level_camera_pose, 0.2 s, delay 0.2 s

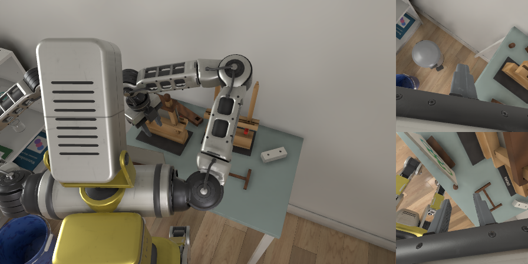R -159 737 565, 18 98 1, 65 -12 75, 40. L -475 741 708, -1 87 49, 100 0 1, 0. Base. Camera 1006, -1 80 59, 100 1 0
R460684391518598501565488575040 L381685427499587549600500501000 B500500500

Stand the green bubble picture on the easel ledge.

R448694393507600501542496591040
